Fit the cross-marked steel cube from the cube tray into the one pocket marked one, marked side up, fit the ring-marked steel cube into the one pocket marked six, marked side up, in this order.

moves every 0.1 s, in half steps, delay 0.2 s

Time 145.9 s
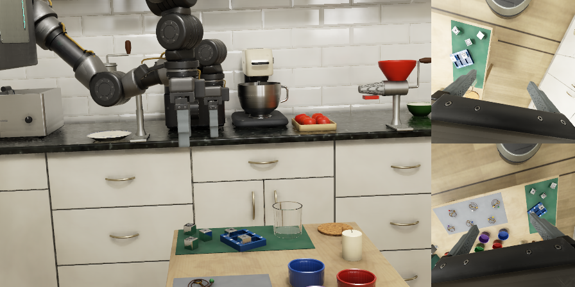C511 R482553534500600500498500600110e442451499 L496566632500600500498500600110e425534653

hold
R500504500 L500504500
R500512500e500514500 L500512500e500512500
R498526501e500526500 L500526500e500528500
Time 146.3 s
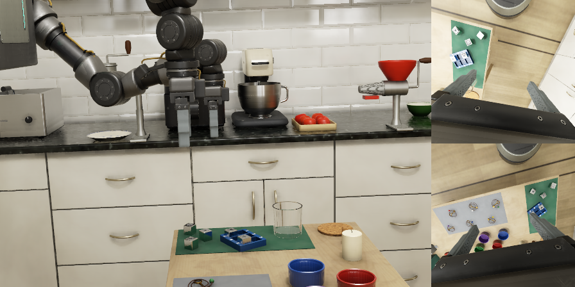C511 R482553534500600500499500600110e442451499 L496566632500600500498500600110e425534653

R500540500e500540500 L500538500e500542500
R500550500e500548500 L500550500e500546500
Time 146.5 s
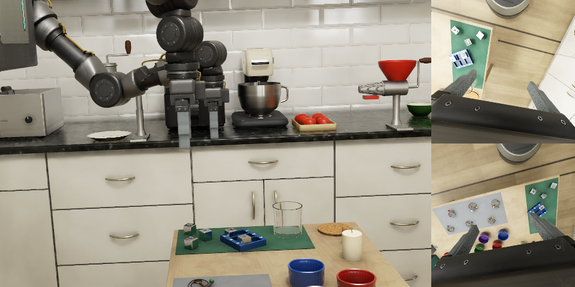C511 R482555534500600500499500600110e443452500 L496568632500600500498500600110e425535653

R500556500e503554501 L500556500e498548501
R500554500e502552499 L500556500e498548501
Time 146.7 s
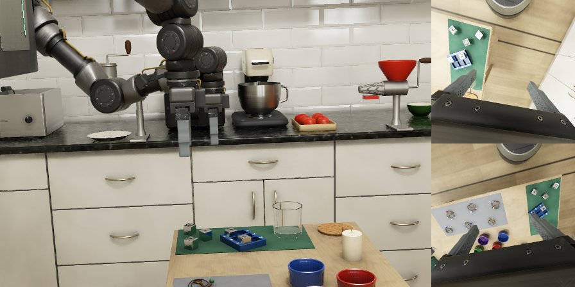C511 R482561534500600500499500600110e443459500 L496573632500600500498500600110e425541653

R500546500e500546500 L500546500e500546500
R500544500e500544500 L498544501e500546500
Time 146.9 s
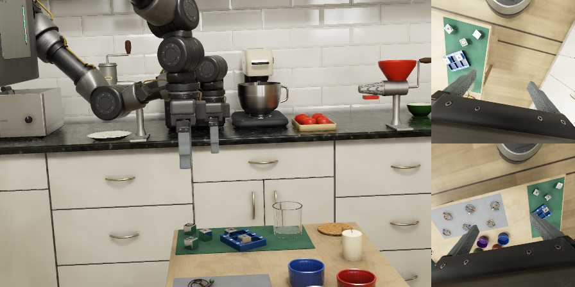C511 R482566534500600500499500600110e443461500 L496578632500600500498500600110e425544653

R498544501e500544500 L498542501e500546500
R501544502e500544500 L500544500e500544500
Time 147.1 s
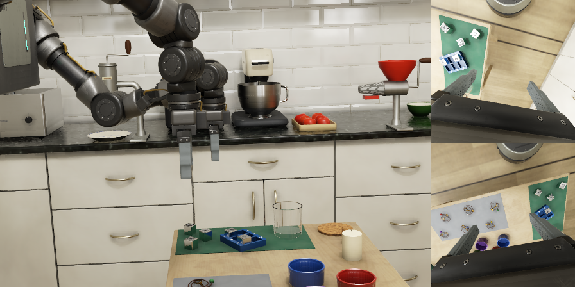C511 R482570534500600500499500600110e443466500 L496583632500600500498500600110e425548653

R500544500e500544500 L500544500e500544500
R500542500e500544500 L500544500e500544500
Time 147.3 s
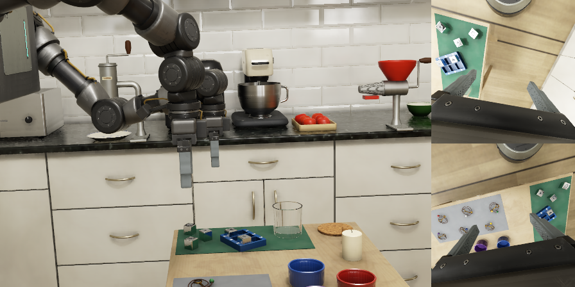C511 R482575534500600500499500600110e443471500 L496587632500600500498500600110e425553653

R500542500e500544500 L500542500e500544500
R500542500e500544500 L500542500e500544500
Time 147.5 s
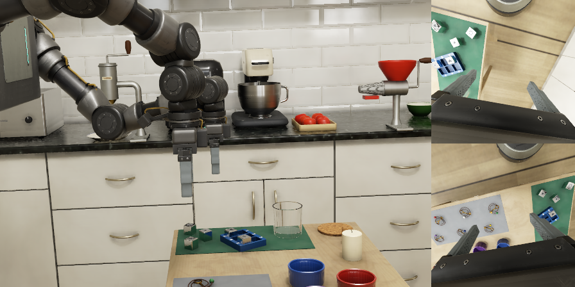C511 R482580534500600500499500600110e443476500 L496592632500600500498500600110e425558653

R498542501e500544500 L500542500e500544500
R500542500e500544500 L500544500e500544500
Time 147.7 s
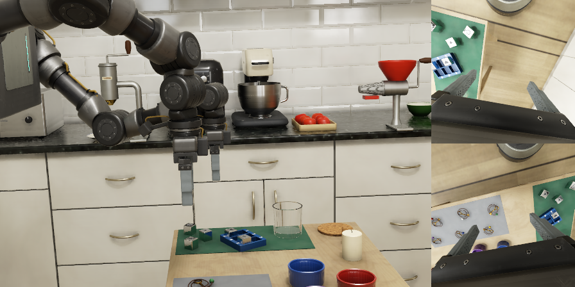C511 R482584534500600500499500600110e443480500 L496597632500600500498500600110e425562653

R500538500e500540500 L500540500e500544500
R500528500e497532499 L500528500e502538499
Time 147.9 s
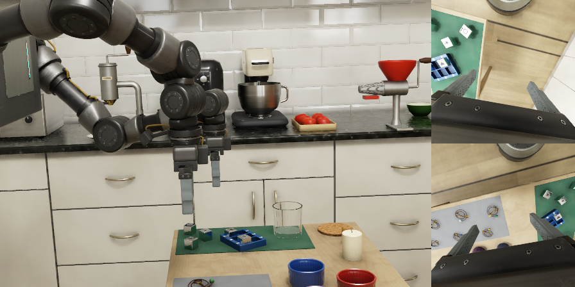C511 R482588534500600500498500600110e443484500 L496601632500600500498500600110e425567653

R498514501 L498514501e502524499
R498504501 L498502501
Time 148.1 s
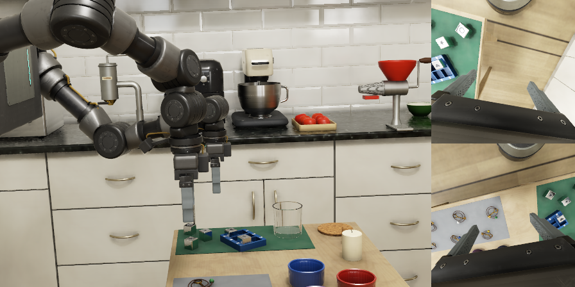C511 R482593534500600500498500600110e442490500 L496606632500600500498500600110e425573653

hold
hold
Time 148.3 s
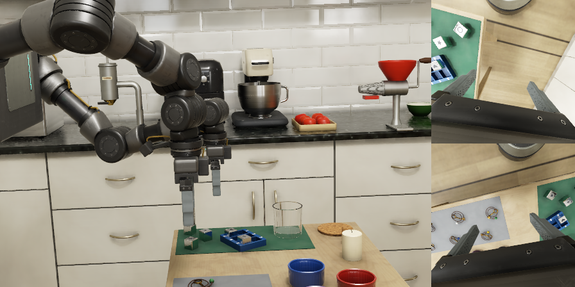C511 R482593534500600500498500600110e442491499 L496606632500600500498500600110e425574653

hold
R506502506500498500488
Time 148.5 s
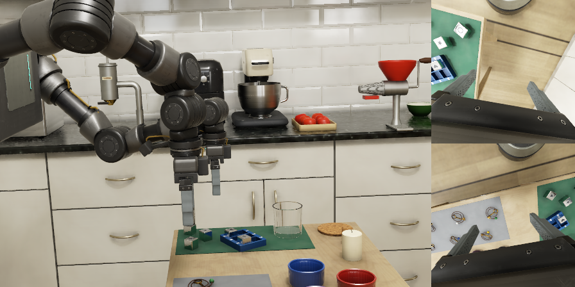C511 R482593534500600500498500600110e442491499 L496606632500600500498500600110e425574653

R514502517499494498477e508510510
R525500532501490497500e514524518
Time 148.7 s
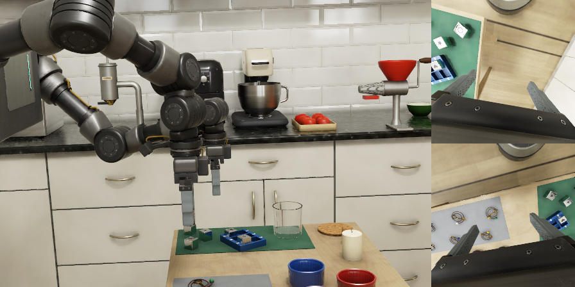C511 R482593534500600500498500600110e442491499 L496606632500600500498500600110e425574653

R536500545501484497475e521526531
R547504560501478496500e528518554
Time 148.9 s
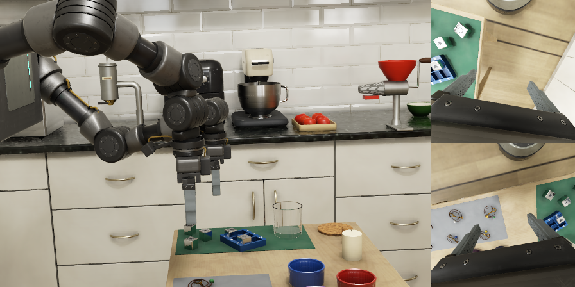C511 R483593537501600500496500600093e443492501 L496606632500600500498500600110e425574653

R558508574502474493488e532510572
R562512579502472493500
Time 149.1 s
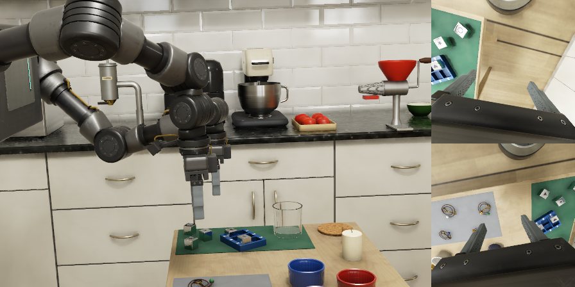C511 R488593542501600501489499599075e445495503 L496606632500600500498500600110e425574653

R564516580502470493489
R563526578501470491500
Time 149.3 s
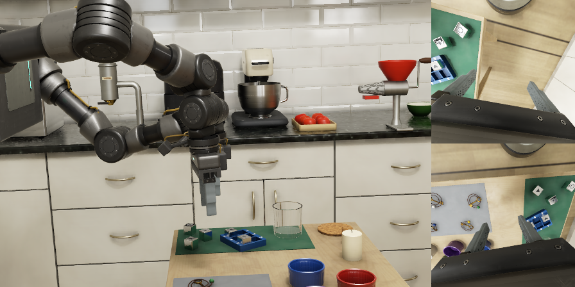C511 R494594549504600502480499598063e448496511 L496606632500600500498500600110e425574653

R560536575501470491488
R554548569502474493500
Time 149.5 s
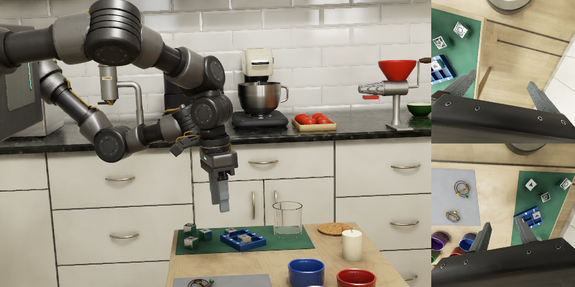C511 R502597560506600503467499594052e453499524 L496606632500600500498500600110e425574653

R546558558502476493500
R532564540502482493500
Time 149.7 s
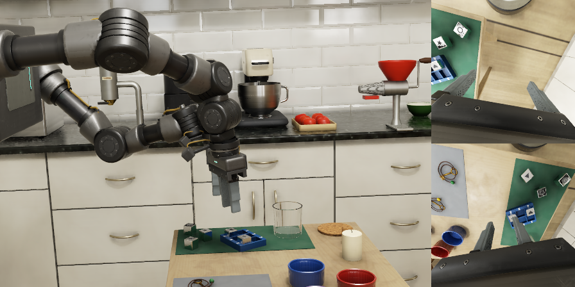C511 R506600565508600504460499592040e454502529 L496606632500600500498500600110e425574653

R520560523501488496500 L500500500
R509546510501494497500e498548520
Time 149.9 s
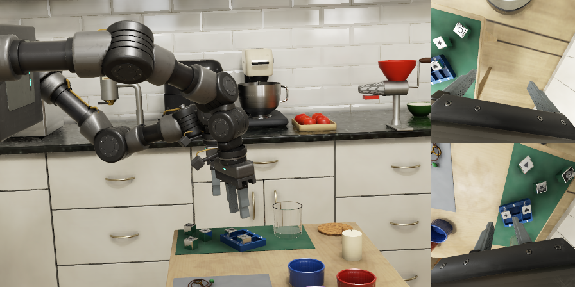C511 R510606571509599506453499588040e455507538 L496606632500600500498500600110e425574653

R503530503e501534508
R500514500499500498500e497516499
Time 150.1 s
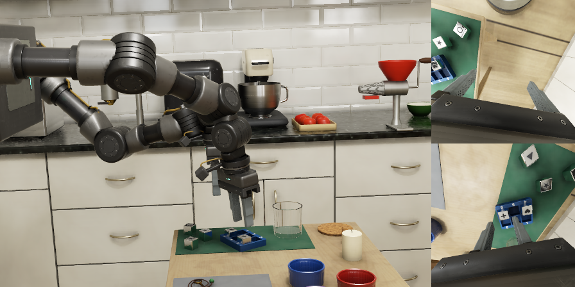C511 R512613573510599506449499586040e455516543 L496606632500600500498500600110e425574653

R500504500
hold
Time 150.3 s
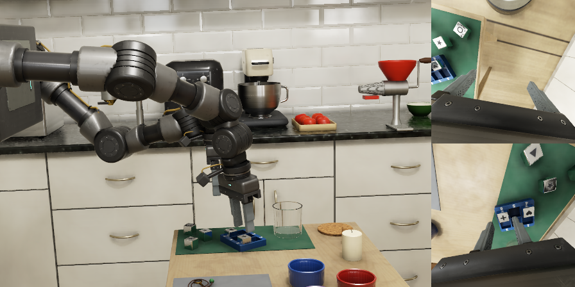C511 R512615573510599507449499586040e455517543 L496606632500600500498500600110e425574653

hold
R498510501
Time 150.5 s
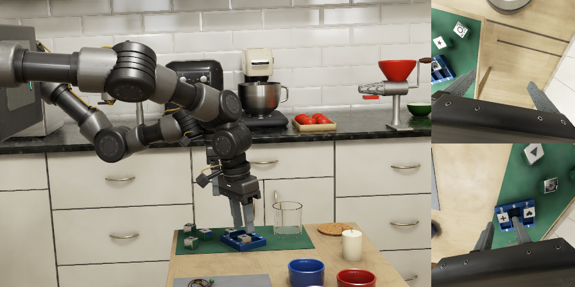C511 R512615573510599506449500586040e455518543 L496606632500600500498500600110e425574653

R498522501
R496530501
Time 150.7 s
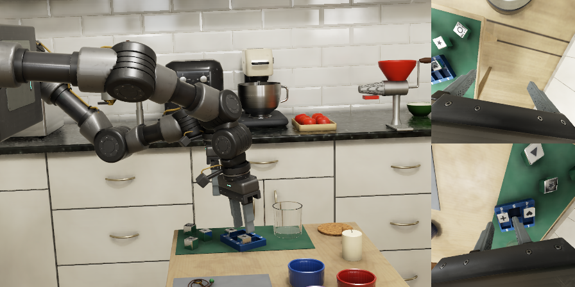C511 R512615573511599506449500586040e455518543 L496606632500600500498500600110e425574653

R498526501
R500520500
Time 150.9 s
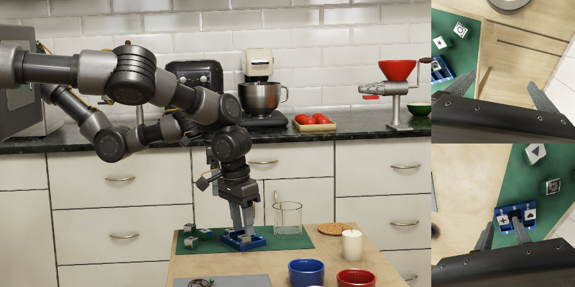C511 R512618573510599506449500586040e455519544 L496606632500600500498500600110e425574653

R500510500500500500460
R500506500
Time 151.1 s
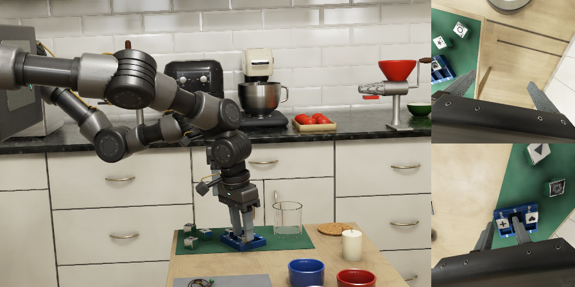C511 R512621573510599506449500586040e455521544 L496606632500600500498500600110e425574653

hold
hold
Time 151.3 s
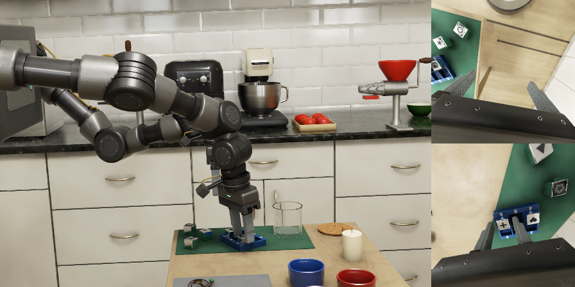C511 R512621573510599506449500586040e455523545 L496606632500600500498500600110e425574653

hold
hold
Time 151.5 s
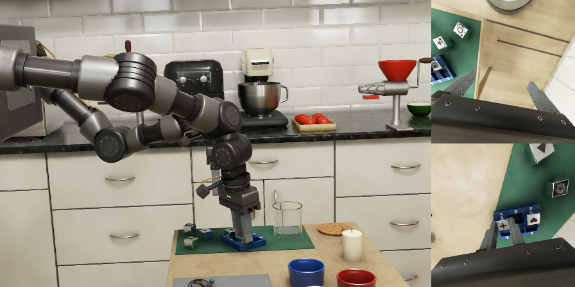C511 R512622573510599506449500586024e455523545 L496606632500600500498500600110e425574653

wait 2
R498492501
R498482501
R500468500
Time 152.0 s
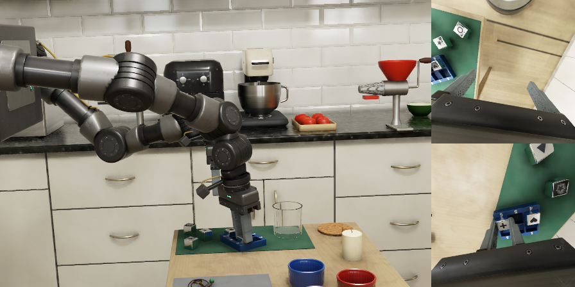C511 R512622573510599506449500586024e455523545 L496606632500600500498500600110e425574653

R500460500
R501458508
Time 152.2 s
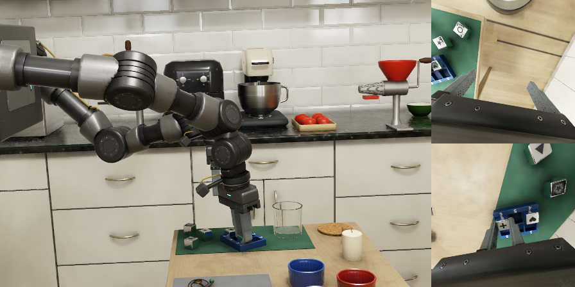C511 R512620573510599506449500586024e455522545 L496606632500600500498500600110e425574653

R498468520
R498478539
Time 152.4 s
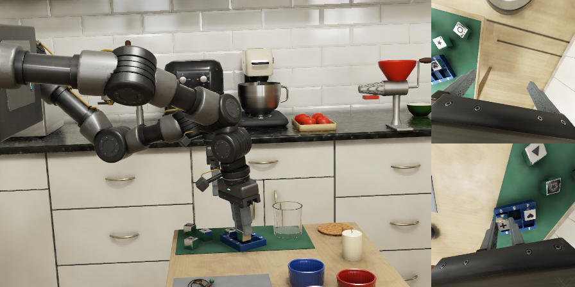C511 R512616573511599506449500586024e455519543 L496606632500600500498500600110e425574653

R496492552
R496500558
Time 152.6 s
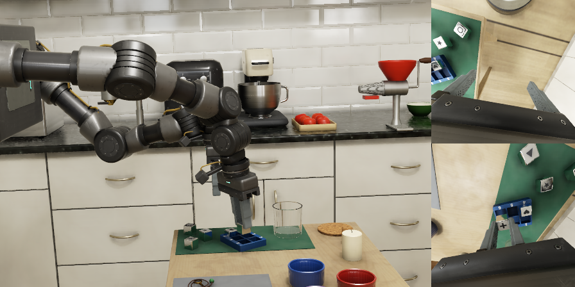C511 R512613575511599506449500586024e455516544 L496606632500600500498500600110e425574653

R496506558
R496508546
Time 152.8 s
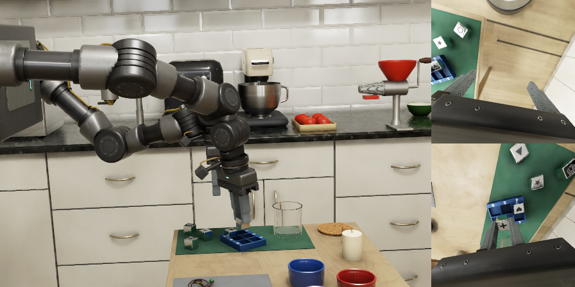C511 R512612580510599506449500586024e455516547 L496606632500600500498500600110e425574653

R497508530
R501508515
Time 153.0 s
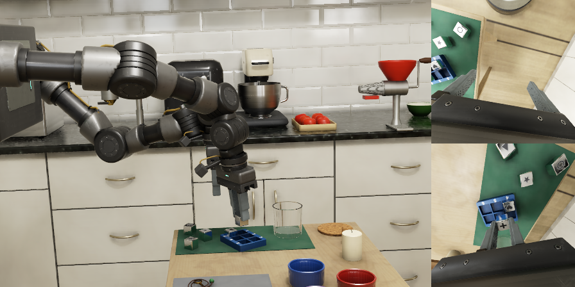C511 R511612586510599506449500586024e455517553 L496606632500600500498500600110e425574653

R501508504
R500506500
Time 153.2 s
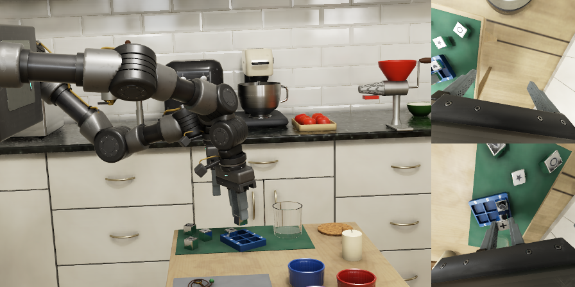C511 R511613589510599506449500586024e454519556 L496606632500600500498500600110e425574653

hold
hold
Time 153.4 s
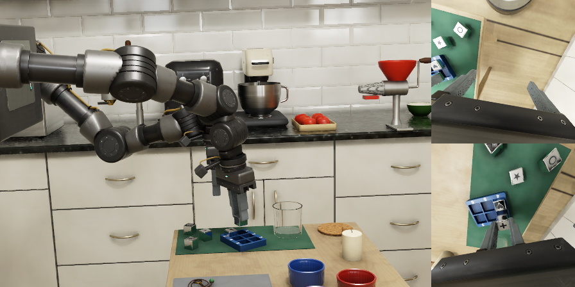C511 R511614590510599506449500586024e454520557 L496606632500600500498500600110e425574653

hold
R500508500
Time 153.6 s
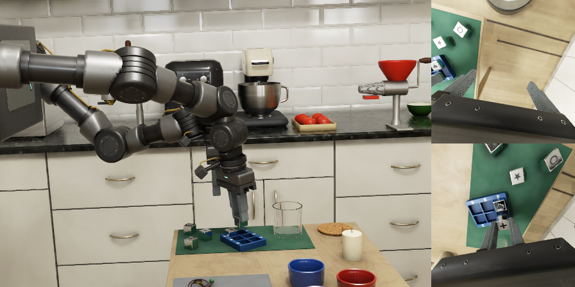C511 R511614590510599506449500586024e454520557 L496606632500600500498500600110e425574653

R500518500
R500522500
R501520502
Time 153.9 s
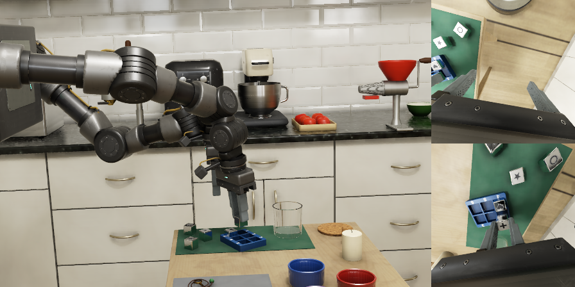C511 R511615590510599506449500586024e454520558 L496606632500600500498500600110e425574653

R500518500
R498518501
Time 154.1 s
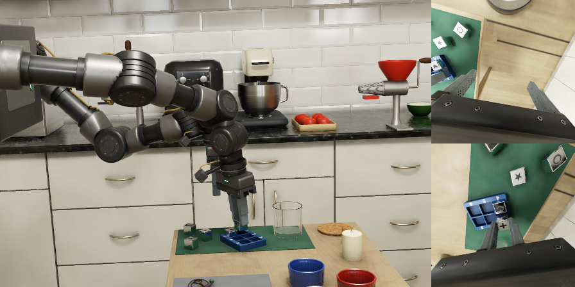C511 R511617590510599506449500586024e453522559 L496606632500600500498500600110e425574653

R500514500
R500512500
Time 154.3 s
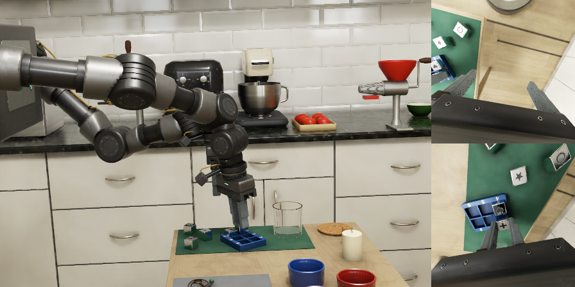C511 R511619590510599506449500586024e453524560 L496606632500600500498500600110e425574653

R500508500
R500506500
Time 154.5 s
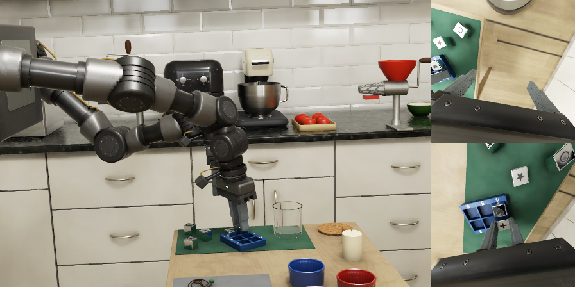C511 R511621590510599506449500586024e453525560 L496606632500600500498500600110e425574653

hold
hold
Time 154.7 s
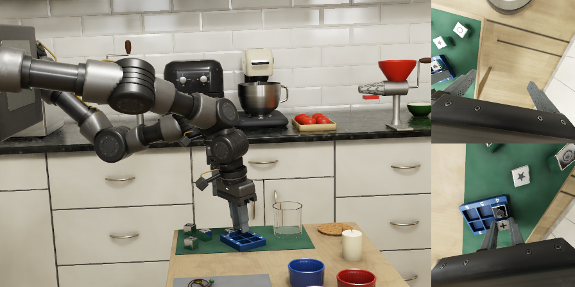C511 R511622590510599506449500586024e452526561 L496606632500600500498500600110e425574653

hold
R500502500500502500512
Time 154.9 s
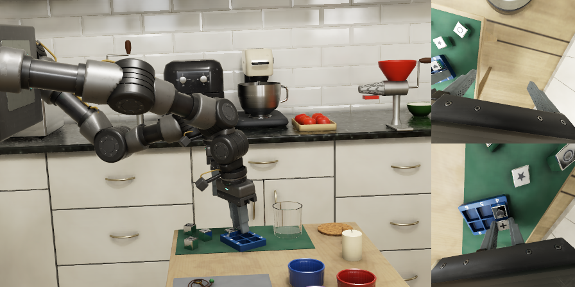C511 R511622590510599506449500586024e452527561 L496606632500600500498500600110e425574653

hold
hold
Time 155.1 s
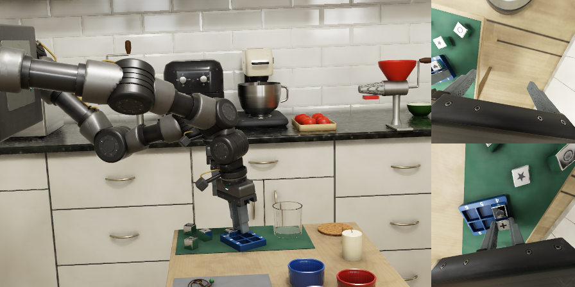C511 R511622590510599506449500586024e452527561 L496606632500600500498500600110e425574653

R500500500
R500494500
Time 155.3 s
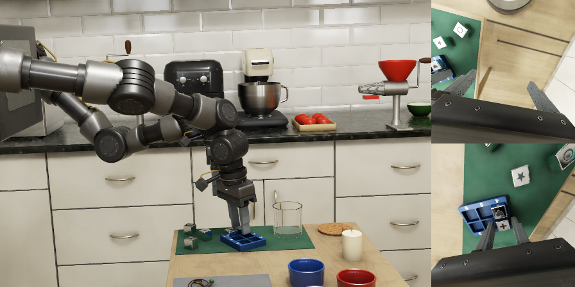C511 R511622590510599506450500587036e452527561 L496606632500600500498500600110e425574653

R500488500
R500478500
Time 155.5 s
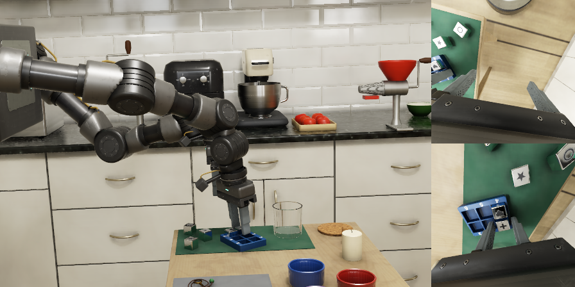C511 R511622590510599506450500587036e452527561 L496606632500600500498500600110e425574653

R498470501e508466485
R492468502500496500500
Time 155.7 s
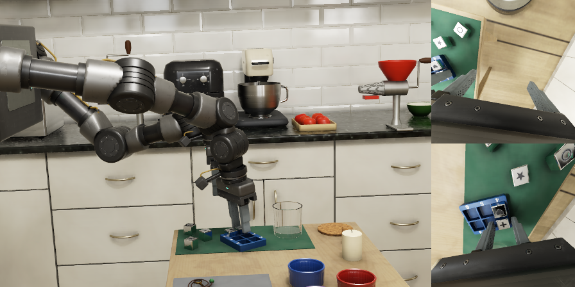C511 R511621590510599506450500587036e453526561 L496606632500600500498500600110e425574653

R483474506499492503500
R463482514497482503500
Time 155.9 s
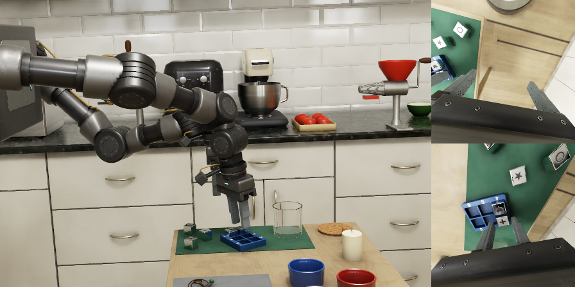C511 R511617590511599506450500586036e453523559 L496606632500600500498500600110e425574653

R438492522496472506500
R419496529494464506503
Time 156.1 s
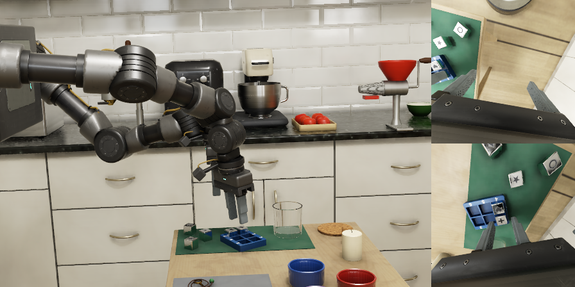C511 R509615591509599506446500584036e454519557 L496606632500600500498500600110e425574653

R406502535494458506500
R406502535494456506504
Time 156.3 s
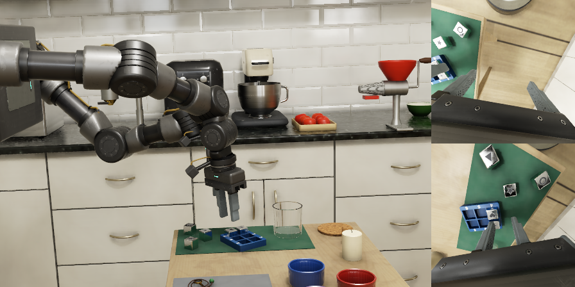C511 R502614593507600505438501578036e455517555 L496606632500600500498500600110e425574653

R409506532492458509500e498484513
R426508526494466508500e499484521
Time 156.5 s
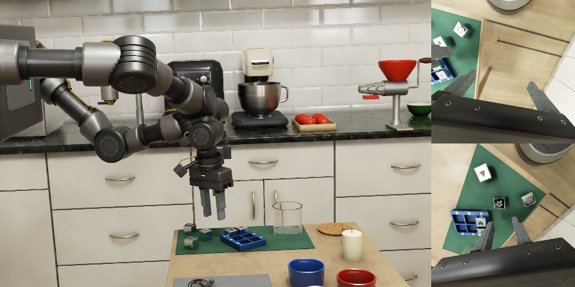C511 R492615597505600504426501567040e455514553 L496606632500600500498500600110e425574653

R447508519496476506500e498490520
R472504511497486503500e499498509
